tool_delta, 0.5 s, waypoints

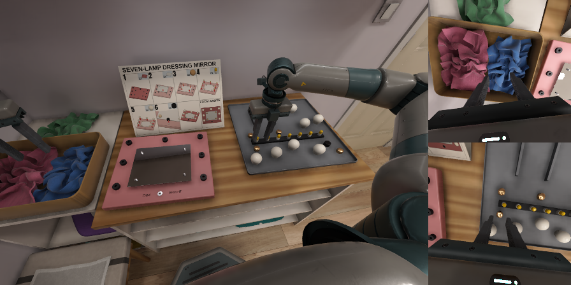R 185 483 445, 0 100 0, 99 0 13, 37. L -570 412 314, 0 100 0, 90 0 43, 60. Base. Head -19 49. Camera 568, 0 76 65, 100 0 0

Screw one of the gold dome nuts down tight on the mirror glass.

R499500565500500500500 L500500500500500500500
